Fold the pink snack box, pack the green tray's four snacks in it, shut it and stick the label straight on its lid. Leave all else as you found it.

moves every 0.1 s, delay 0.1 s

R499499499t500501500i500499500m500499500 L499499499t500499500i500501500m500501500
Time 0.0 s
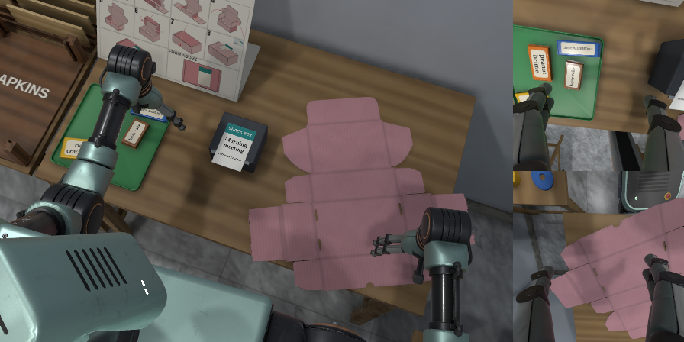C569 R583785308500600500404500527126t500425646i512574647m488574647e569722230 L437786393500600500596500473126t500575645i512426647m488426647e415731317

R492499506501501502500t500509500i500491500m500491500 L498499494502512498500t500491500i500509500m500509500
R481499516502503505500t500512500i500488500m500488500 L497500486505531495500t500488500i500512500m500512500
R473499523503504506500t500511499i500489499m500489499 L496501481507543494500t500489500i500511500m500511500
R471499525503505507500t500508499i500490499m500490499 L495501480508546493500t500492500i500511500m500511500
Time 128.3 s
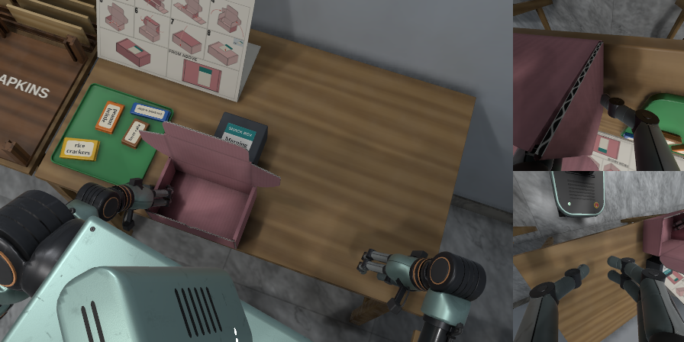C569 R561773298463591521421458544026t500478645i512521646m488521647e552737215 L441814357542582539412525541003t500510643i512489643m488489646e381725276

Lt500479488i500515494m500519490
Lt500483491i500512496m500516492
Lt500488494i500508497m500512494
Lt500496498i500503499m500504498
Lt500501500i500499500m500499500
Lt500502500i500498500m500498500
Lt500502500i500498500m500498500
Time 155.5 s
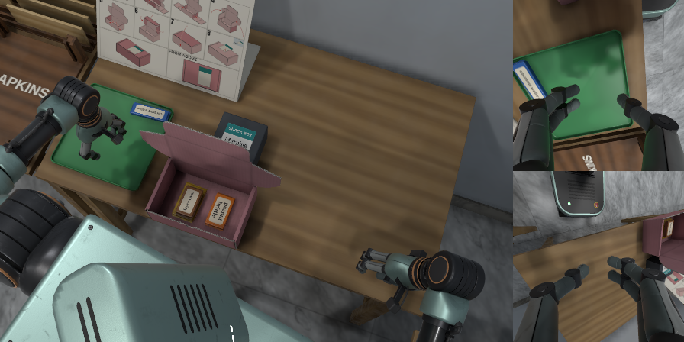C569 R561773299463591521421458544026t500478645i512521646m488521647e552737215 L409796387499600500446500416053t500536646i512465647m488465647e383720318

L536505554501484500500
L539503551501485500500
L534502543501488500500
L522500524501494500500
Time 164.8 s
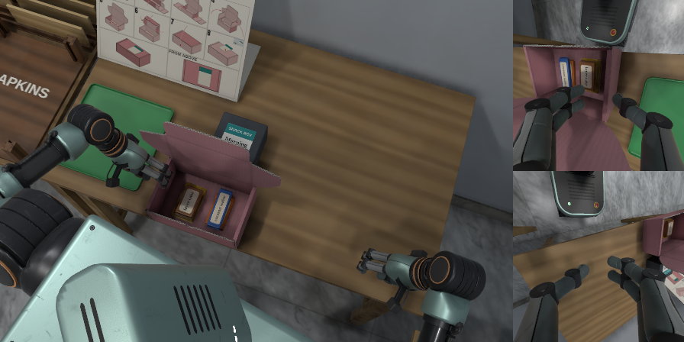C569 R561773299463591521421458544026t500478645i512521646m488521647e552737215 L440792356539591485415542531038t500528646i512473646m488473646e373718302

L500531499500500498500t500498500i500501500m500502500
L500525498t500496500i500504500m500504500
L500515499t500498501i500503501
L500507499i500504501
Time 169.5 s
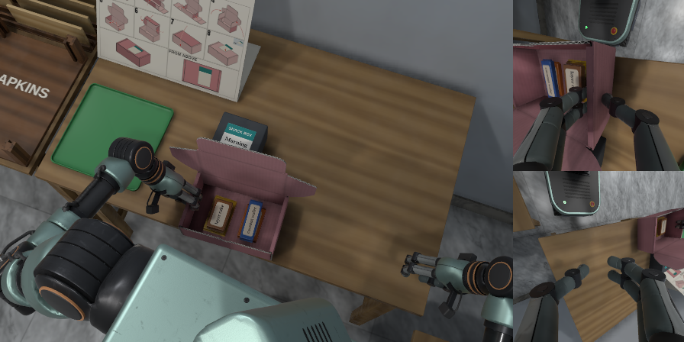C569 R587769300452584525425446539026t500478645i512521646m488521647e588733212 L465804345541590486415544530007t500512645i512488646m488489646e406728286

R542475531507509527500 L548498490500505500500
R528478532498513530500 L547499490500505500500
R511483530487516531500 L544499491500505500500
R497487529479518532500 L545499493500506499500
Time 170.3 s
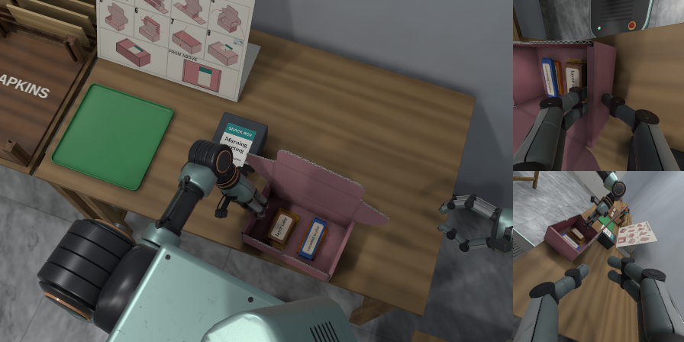C569 R596758323415538536506439579026t500478645i512521646m488521647e598728237 L502804342538590480420543542007t500512645i512488646m488489646e441741282

R488495522472517530500 L541498520500504500500
R487494522472517530500 L540498521500504499500
R487495520473516529500 L538498520500504499500
R491496512483511519500 L525498513
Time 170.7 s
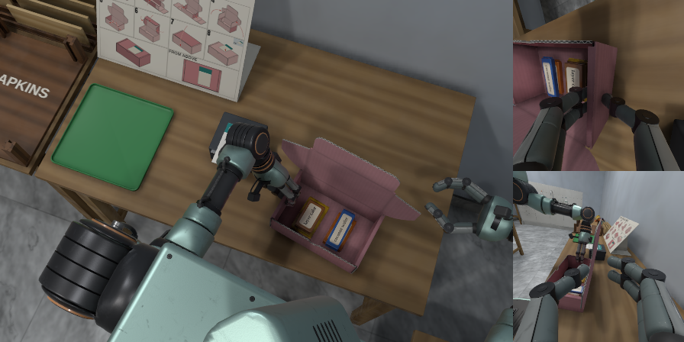C569 R591755333413516547545486588026t500478645i512521646m488521647e595728244 L520804350537590477423544546007t500512645i512488646m488489646e459739292

R496498504494504508500
R498498499499501501500
hold
hold
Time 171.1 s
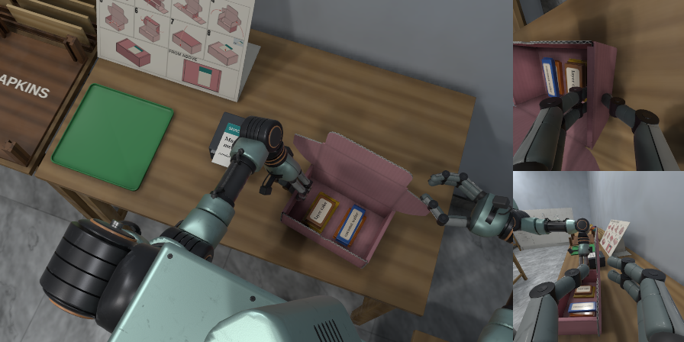C569 R590755335415510551552501586026t500478645i512521646m488521647e592729244 L524803352537590477423544547007t500512645i512488646m488489646e465738297

L499499500
Li500506498m500509496
hold
R499498500 L499500500
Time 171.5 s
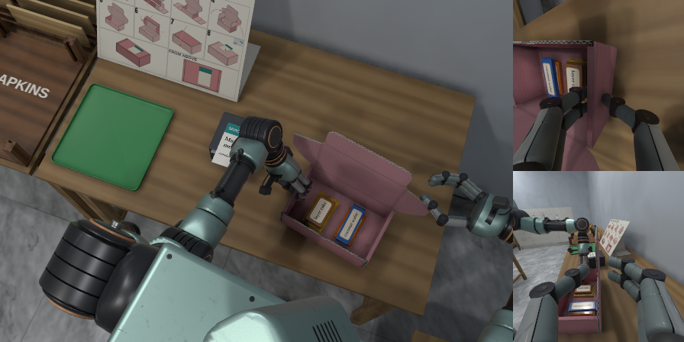C569 R590755336415511551552501586026t500478645i512521646m488521647e592729244 L524803353537590477423544547007t500512645i512488646m488489646e465737297

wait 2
R499499499
hold
R493499502
R479499508
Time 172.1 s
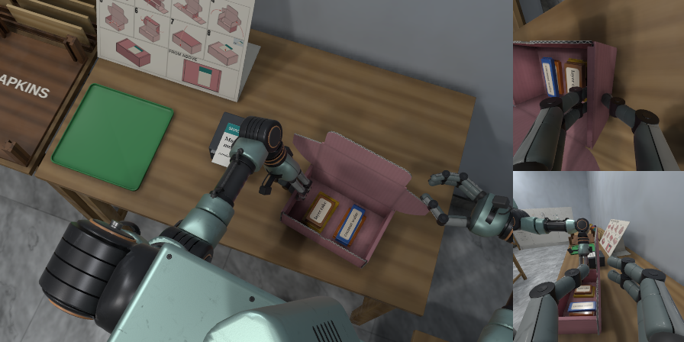C569 R590754336415511551552501586026t500478645i512521646m488521647e592729244 L524804353537590477423544547007t500512645i512488646m488489646e465737297

R468499514
R464499516
R470499513t500504500i500496500m500495500
R485499506
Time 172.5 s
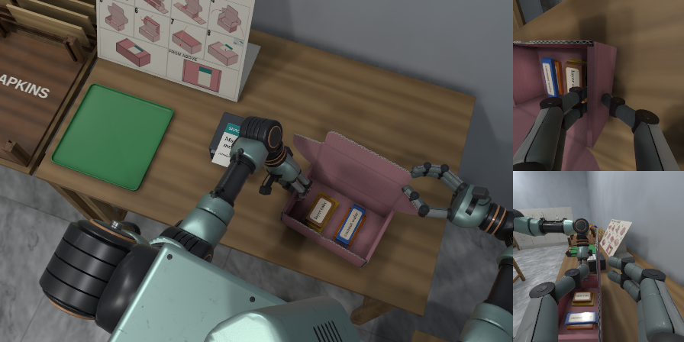C569 R577755342415510551552501586026t500478645i512521646m488521647e584733247 L524804353537590477423544547007t500512645i512488646m488489646e465737297

Rt500504500i500496500m500495500
Rt500504500i500496500m500494500
Rt500504500i500496500m500495500
Rt500504500i500496500m500494500
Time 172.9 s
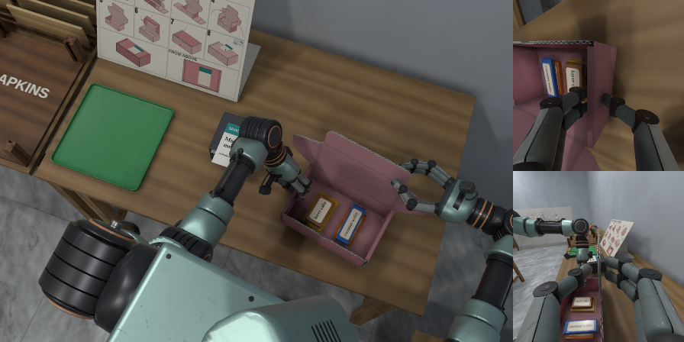C569 R575755343415511551552501586016t500483645i512516646m488515647e583733247 L524804353537590477423544547007t500512645i512488646m488489646e465737297

Rt500504500i500495500m500494500
Rt500504500i500495500m500494500
Rt500504500i500495500m500494499
Rt500504500i500495500
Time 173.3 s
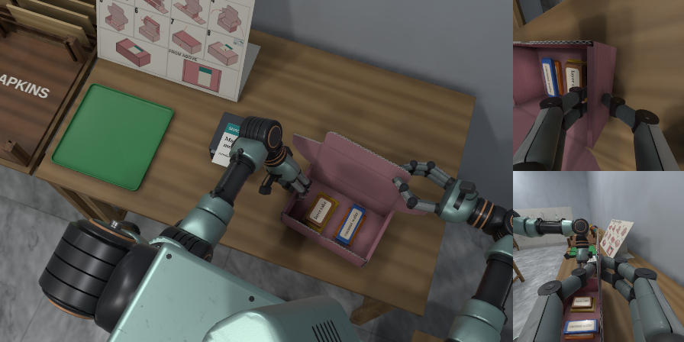C569 R575755343415511551552501586005t500488645i512511646m488509647e583733247 L524804353537590477423544547007t500512645i512488646m488489646e465737297

Rt500502500i500495500m500499499
Rt500504499i500498499m500496499
Rt500515492i500490495m500487494
Rt500526484i500481489m500478488
R497499497507499496500t500529481i500478488m500475486
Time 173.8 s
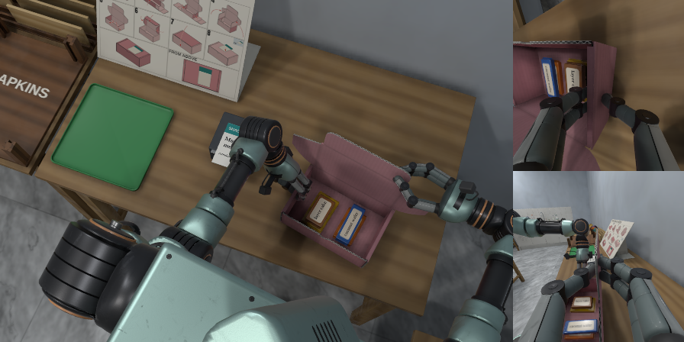C569 R575755343415511551552501586000t500491645i512507646m488506647e583733247 L524804353537590477423544547007t500512645i512488646m488489646e465737297

R495500492522497488500m500475486
R493502487533496481500i500478488
R492505486538496478500m500477487
R493508487539495477500i500477487m500478488
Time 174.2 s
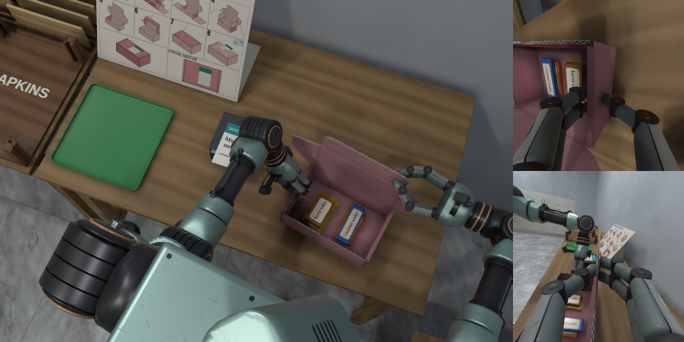C569 R573755340415510551545463581000t500492644i512507646m488504646e581735242 L524804353537590477423544547007t500512645i512488646m488489646e465737297

R494511488539495476500
R495515490538497476500i500474485m500480488
R496517492538500476500
R497518494537502475500
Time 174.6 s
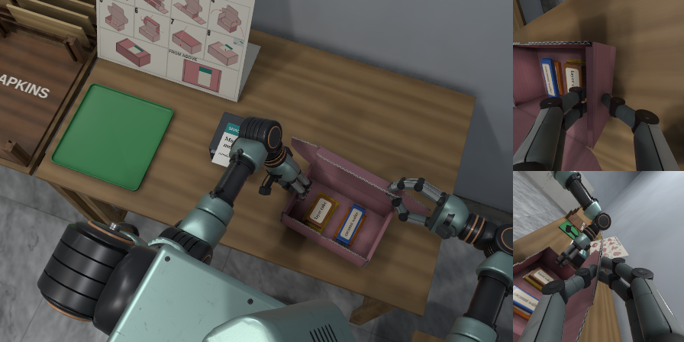C569 R571758336416510553520414547000t500492644i512508646m488504646e579736238 L524803353537590477423544547007t500512645i512488646m488489646e465737297

R498518495536503475500t500527483i500475487m500477487
R498518497536504473500
R500518499534504473500
R501517501533504471500
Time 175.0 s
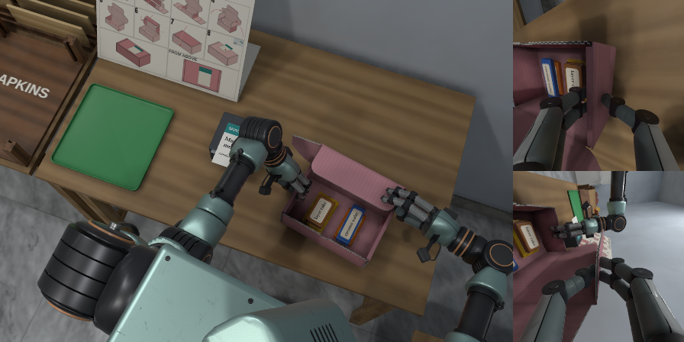C569 R570764334421509561490401503000t500492644i512507646m488505646e576738233 L524804353537590477423544547007t500512644i512488646m488489646e465737297

R502516503532505471500
R502511502521504480500t500516491i500487494m500486493
R500500499496500502500t500502499i500499500m500499500
R499492497477497519500t500499500i500501500m500501500
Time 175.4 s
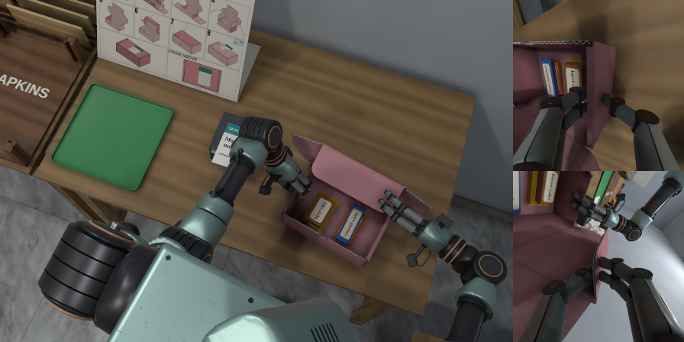C569 R571769336428510569455418465000t500491645i512507645m488506646e574739231 L524804353537590477423544547007t500512645i512488646m488489646e465737297

R499488497468497525500t500498500i500503500m500502500
R502488496468497524500t500500499i500500499m500500499 Lm500510496
R508487493470497523500t500499499i500501499m500500499
R519489488476497518500t500493500i500507500m500508499
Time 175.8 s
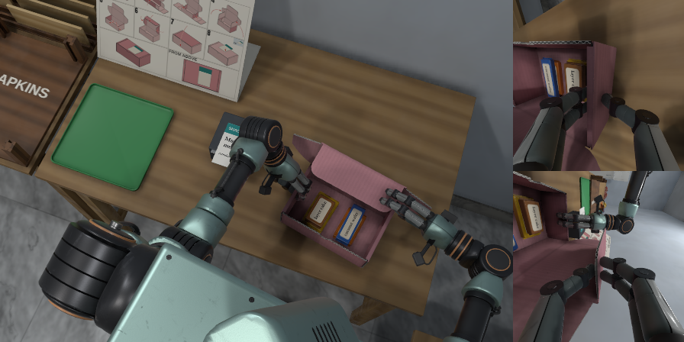C569 R571765334421511561488401503003t500490644i512510646m488509647e578738233 L524804353537590477423544547007t500512645i512488646m488489646e465737297

R533494480486498511500t500489501i500513500m500514499
R533497480495499505500i500514500m500514499
R519498488t500494501i500507501m500507501
R504498496500500500500i500501501m500501501
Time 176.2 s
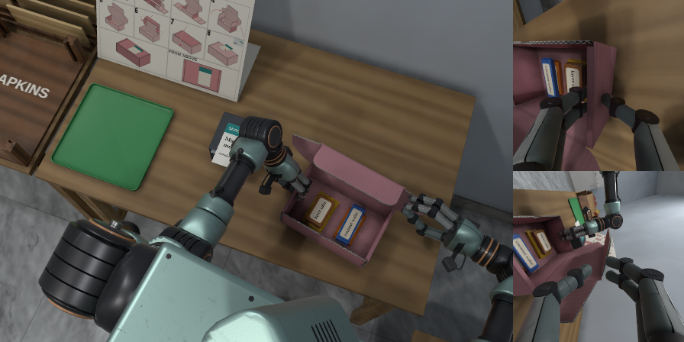C569 R583763327419510557503402521025t500480645i512522646m488522646e586735231 L524804353537590477423543547007t500512645i512488646m488489646e465737297

hold
R497499500
hold
hold
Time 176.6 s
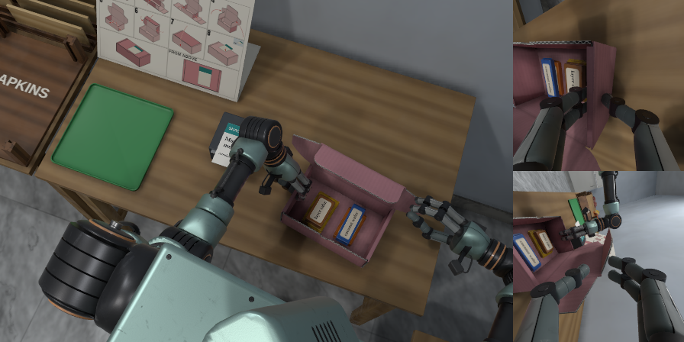C569 R583763327419510557502402521026t500478646i512521647m488521647e586735231 L524804353537590477423544547007t500512645i512488646m488489646e465737297

R499500499
hold
R498499499
hold
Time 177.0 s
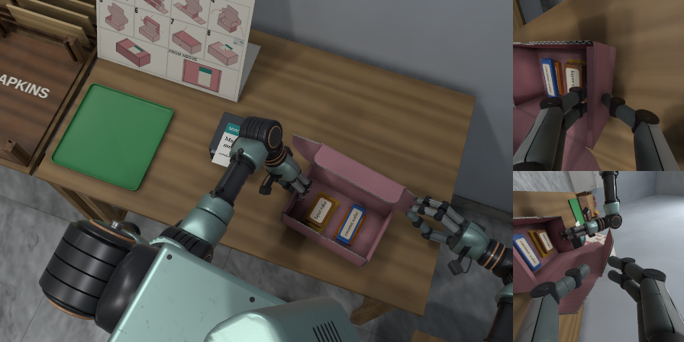C569 R583763327419510557502402521026t500478646i512521647m488521647e586735231 L524804353537590477423544547007t500512645i512488646m488489646e465737297

hold
R518489490495497501500t500499500i500501500m500501500 Lt500493498i500505498m500508497
R535481483492493499500 Lt500497499i500502499m500503499
R533484488499486488500t500499500 Lt500501500i500499500m500499500
R518492498509479477500
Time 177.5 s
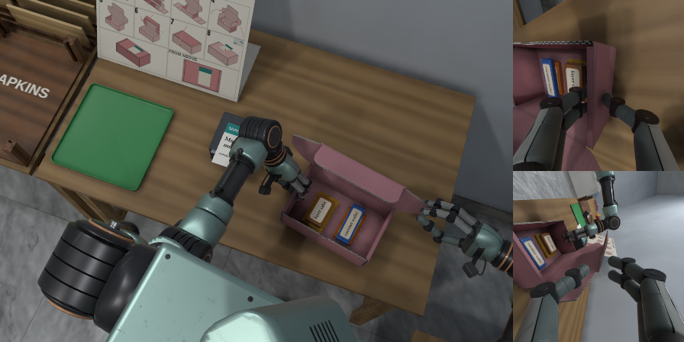C569 R592758322415515550499404527027t500478646i512522647m488522647e595730233 L524804353537590477423544547008t500513645i512488646m488488647e465737297

R507497506514476471500 L499499500500500500500t500501500i500499500m500499500
R503498508516476469500 L498496500t500499500
R501500507516476469500 L497481501t500504500i500496500m500496500
R500501506517476469500 L494464502t500510500i500490500m500490500
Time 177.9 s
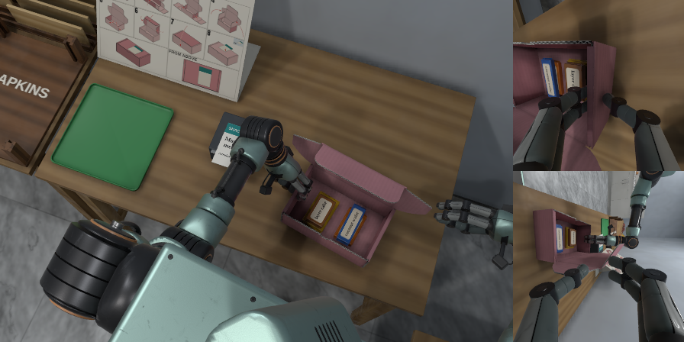C569 R596758324413540530460409504028t500477646i512522647m488522647e598726243 L524803353537590477423543547011t500514645i512486647m488487647e465737297

R500501506517476469500 L487454506501500501500m500489499
R499501507518476469500 L479451512t500503500i500497500m500496500
R498501507517477469500 L475451516500500501500t500501500i500499500m500499500
R498502507517477469500 L474452519501503501500
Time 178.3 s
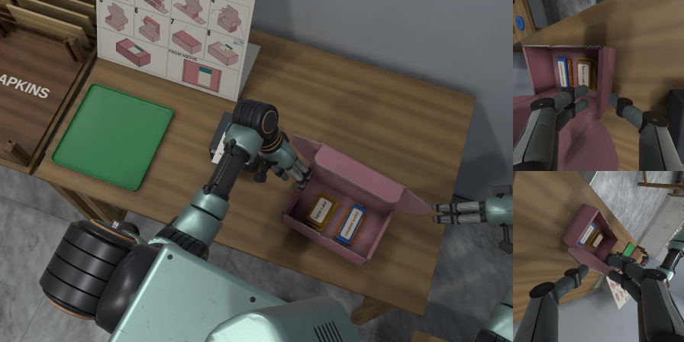C569 R597760326431570516430438465028t500477646i512522647m488522647e594726250 L520786356536591479423542548028t500523645i512478647m488477646e462738298

R498503506517477469500 L482460521506516498500
R499503505516478472500 L492468522511530495500
R500501503510486481500 L501476522514539492500
L506485520516542492500
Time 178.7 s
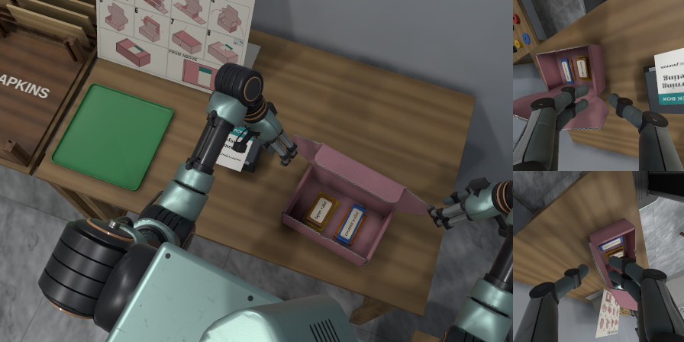C569 R597762330465592518431488428028t500477646i512522647m488522647e582732251 L512768366534592479442538572027t500523645i512478647m488478647e458734311

R500500499500499499500 L509490518516543492500
L510491517516544491500
L510491517516545491500
L508492515516541492500
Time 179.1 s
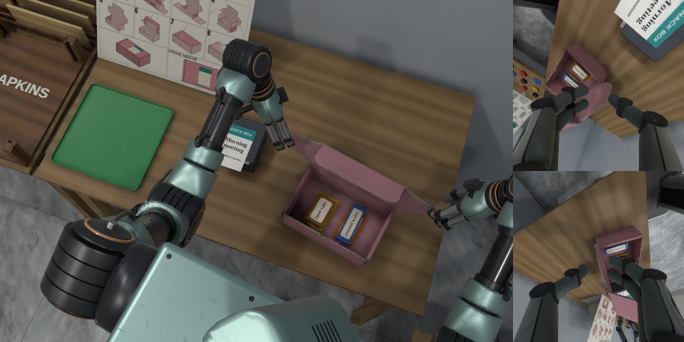C569 R597762330467593518432490427028t500477646i512522647m488522647e581732252 L516764373532592478493525597027t500523645i512478647m488478647e462730317

L505494509510526495500
L502498502504510498500
L500499499
hold
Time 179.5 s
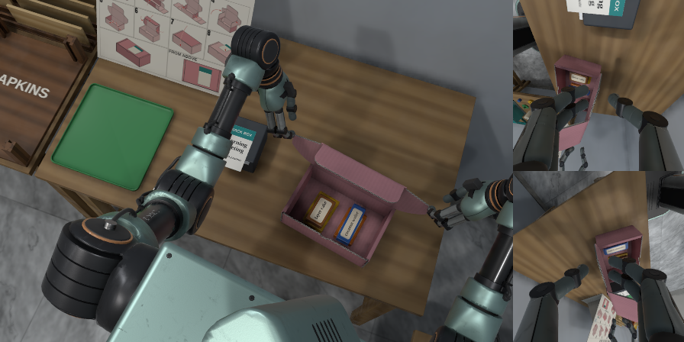C569 R597762330467593518432490427028t500477646i512522647m488522647e581732251 L518762378531593479533510594027t500523645i512478647m488478647e466727321

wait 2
R500499499 L499499499
hold
L499498498
hold
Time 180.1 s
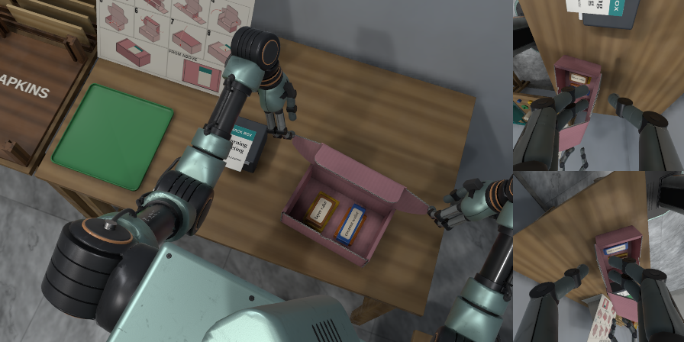C569 R597762330467593518432490427028t500477646i512522647m488522647e581732251 L518762378531593479533510594027t500523645i512478647m488478647e466727320

hold
R500499499
R497507501501500500500 L502507498
R492520504 L507521495501499499500
R488531507501500499500 L511532492
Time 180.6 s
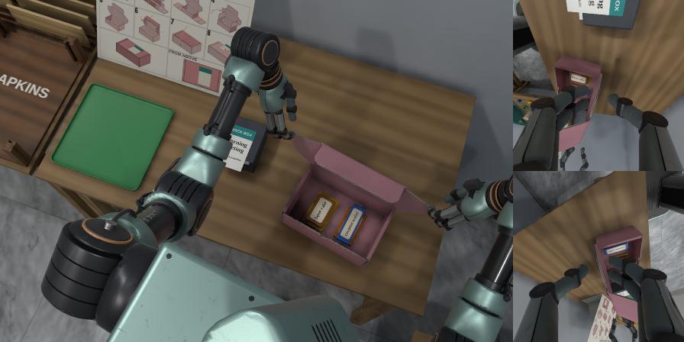C569 R597763330467592518432490427028t500477646i512522647m488522647e581732251 L518763377531593479533510594027t500523645i512478647m488478647e466728320

R487534508 L512535491501499499500
R490527506501500499500t500505500i500495500m500495500 L510526493t500496500i500505500m500505500
R495512502 L504512496
Rt500505500i500495500m500495500 Lt500496500i500505500m500505500
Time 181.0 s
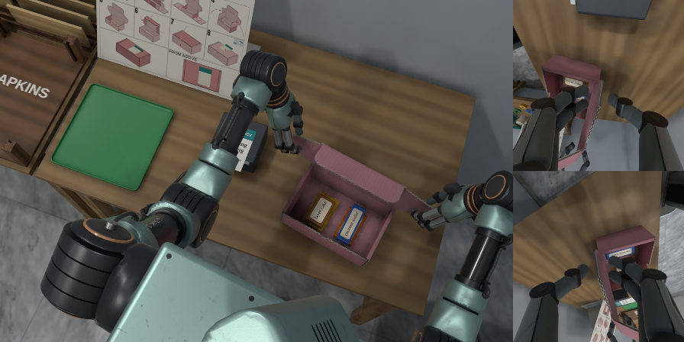C569 R592776333467593519432491427026t500478646i512522647m488521647e575734252 L523776375533592480532509594026t500522645i512479647m488479647e468730315

Rt500505500i500495500m500494500 Lt500496500i500505500m500505500
Rt500505500i500495500m500494500 Lt500496500i500505500m500505500
Rt500505500i500495500m500494500 Lt500496500i500505500m500505500
Rt500505500i500495500m500494500 Lt500496500i500505500m500505500
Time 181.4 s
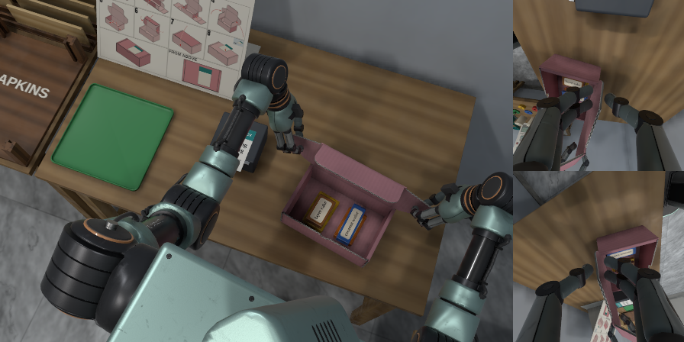C569 R592777333468593520432492427011t500486646i512514647m488513647e574734252 L523777374533593481532508594013t500516645i512486647m488486647e468730315

Rt500505500i500495500m500494500 Lt500496500i500505500m500505500
Rt500505500i500495500m500494500 Lt500496500i500505500m500505500
Rt500501500i500494500m500499499 Lt500496500i500506500m500505500
Rt500502500i500497500m500497499 Lt500501500i500505500m500503500
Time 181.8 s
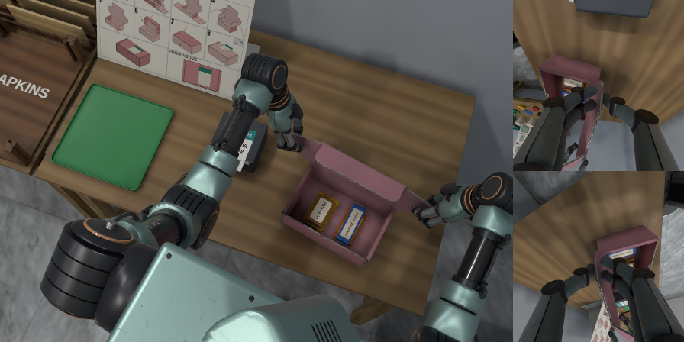C569 R592777333468593520432492427003t500490646i512509647m488510648e574734252 L523777374533593481532508594004t500512645i512491647m488491647e468730315

Rt500513494i500492496m500488495 Lt500489495i500508496m500509496
Rt500524486i500485491m500479490 Lt500478488i500515491m500518491
Rt500531479i500479487m500473485 Lt500470481i500520487m500524486
R495499494499511503500t500529480 L497499493497490499500t500472482
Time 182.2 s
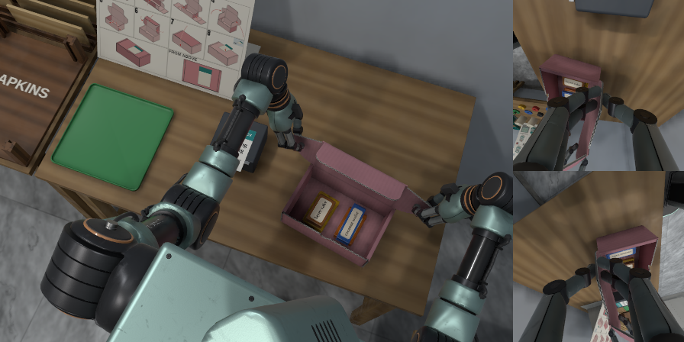C569 R592777333468593520432492427000t500492645i512505646m488509647e574734252 L523777374533592481532508594000t500510645i512496645m488493647e468730315

R487500485497529508500t500529481i500479488m500473485 L493500481491471499500i500520488m500524486
R479501478496541513500 L492501471487458497500m500524487
R474501479498545516500 L495501467486455494500t500473483i500520489
R472502485501544516500 L501501468486457491500
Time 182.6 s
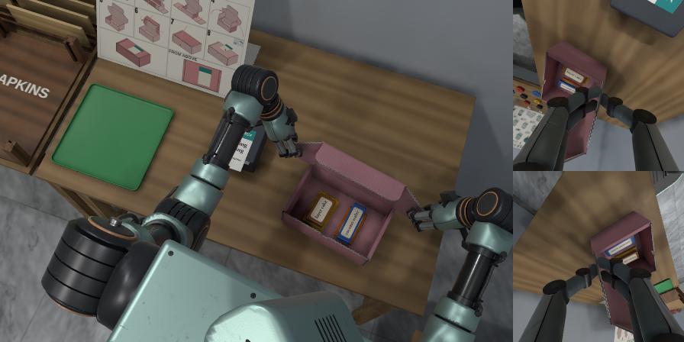C569 R586777328467589530410479462000t500493644i512505645m488508647e569739237 L521778367543589485491521597000t500508644i512497645m488493646e459737302

R471503492503544517500 L508502471486457488500
R472502499506542518500 L514502475487457486500
R473501505508541517500t500527483 L517502479489458485500
R476506501512532511500i500476486 L513506480497468484500t500475485i500523487m500525485
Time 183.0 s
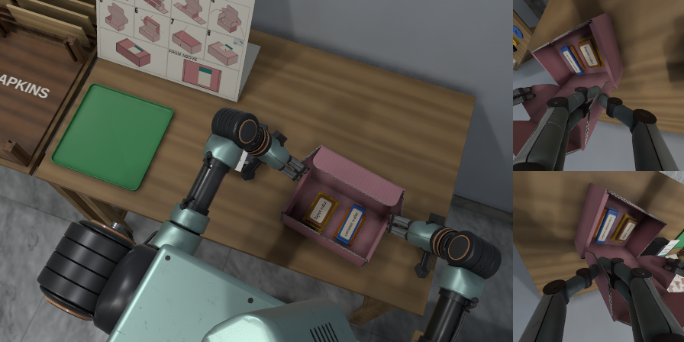C569 R575778326473579555411457518000t500494644i512507646m488508647e552741222 L525778356561579502442543569000t500507643i512495646m488493647e454741281

R481515491519517499500 L502515480510484485500
R486522484523505489500 L493522480520495486500
R488524483523501486500 L490524481524499487500t500476486i500525485
R491524486520501487500t500525484i500474485m500472484 L491524485522499489500
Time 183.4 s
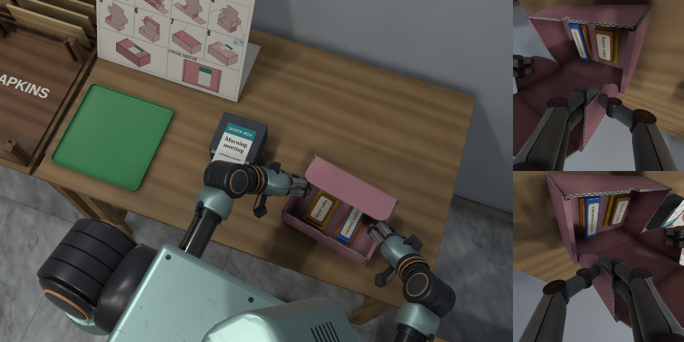C569 R568784323490561578415453525000t500494643i512508647m488508647e536737207 L526784349574562527438547562000t500507643i512494647m488493647e447739260

R495521490516501489500 L494521491517499492500
R497517494512500492500 L497517494513499494500
R497516496510500493500 L498515495512499495500
R497515496509501493500 L498515496511500495500
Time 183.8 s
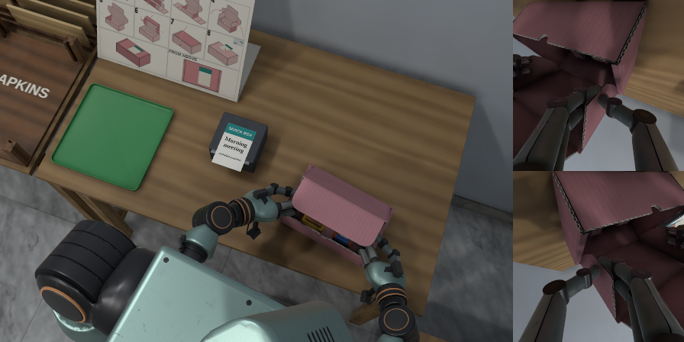C569 R566791320499544590409461517000t500495643i512507647m488509647e533735202 L524791345580544542441539571000t500507643i512494647m488493647e444737254

R499511496506501495500 L498511497507500497500
R499506498 L498505499503500499500
Rt500524485
L500501499
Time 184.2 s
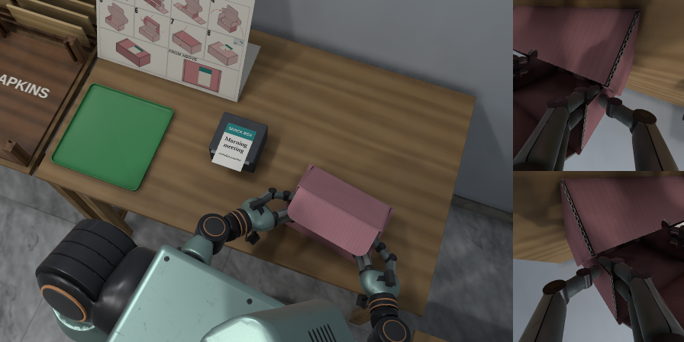C569 R566794319503537593407466516000t500495643i512507647m488509647e533735202 L523794345581537546442535574000t500507643i512494647m488493647e443737255

Lt500477487i500525484m500526485
Rt500521488i500478487m500475486
Rt500509496i500490496m500489496
Rt500499500i500501500m500501500
Rt500498500i500502500m500502500
Rt500497500i500503500m500503500
Ri500502499
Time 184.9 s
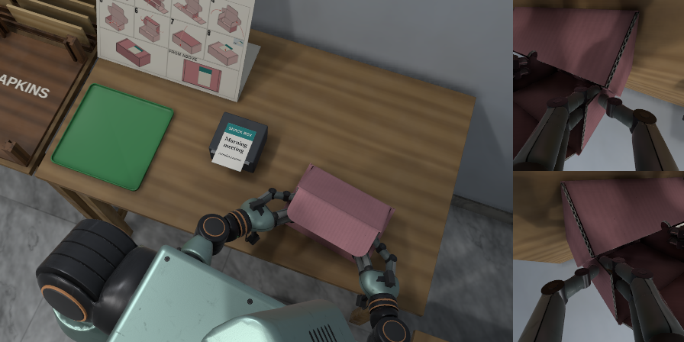C569 R566795319502537593408465516002t500492644i512510647m488511648e533735202 L523795345581537546442534574000t500507643i512494646m488493647e443737255

hold
hold
Rt500498499i500502500m500502499
Rt500492500i500506500m500505499
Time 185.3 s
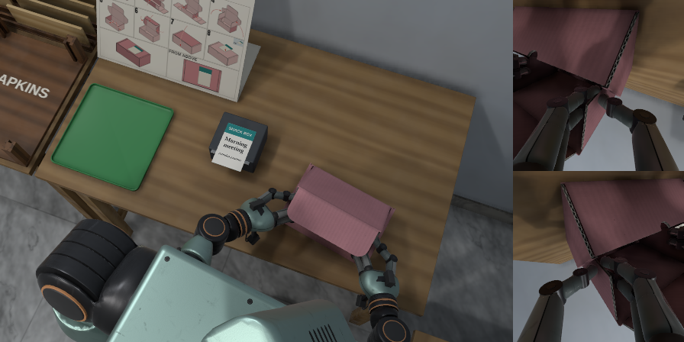C569 R566795319502537593408465516005t500490644i512511646m488513648e533735202 L523795345581537546442534574000t500507643i512494646m488493647e443737255

Rt500490501
Rt500490502
R500499499t500490502i500504500m500503500 Lt500478488i500526483m500526484
R493496482500496500500t500495501
